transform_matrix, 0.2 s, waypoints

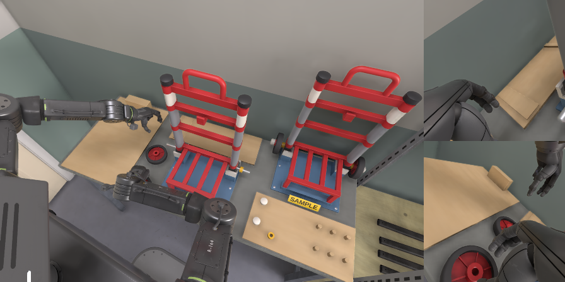R 353 206 72, -5 12 -99, 91 41 0, 39, tips 13 13 104, 20 65 105, 6 65 105, -8 34 55, -18 33 50. L 573 274 134, 8 -18 -98, -98 15 -11, 51, tips 13 -7 104, 20 -71 106, 5 -72 105, -9 -34 55, -18 -33 50. Base. Camera 162 -223 890, 50 27 -83, 47 -88 0
right matrix: -0.407 0.912 -0.054 0.353 0.903 0.410 0.124 0.206 0.135 0.001 -0.991 0.072; gripper: 0.039; thumb: 0.013 0.013 0.104; index: 0.020 0.065 0.105; middle: 0.006 0.065 0.105; ring: -0.008 0.034 0.055; little: -0.018 0.033 0.050
left matrix: -0.168 -0.983 0.079 0.573 -0.972 0.152 -0.178 0.274 0.163 -0.107 -0.981 0.134; gripper: 0.051; thumb: 0.013 -0.007 0.104; index: 0.020 -0.071 0.106; middle: 0.005 -0.072 0.105; ring: -0.009 -0.034 0.055; little: -0.018 -0.033 0.050
base: 0.000 0.000 0.000

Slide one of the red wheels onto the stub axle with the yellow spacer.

right matrix: -0.407 0.912 -0.055 0.352 0.903 0.410 0.124 0.208 0.136 0.001 -0.991 0.058
left matrix: -0.168 -0.983 0.079 0.573 -0.972 0.152 -0.177 0.274 0.162 -0.106 -0.981 0.134; thumb: 0.013 -0.008 0.104; little: -0.017 -0.033 0.050
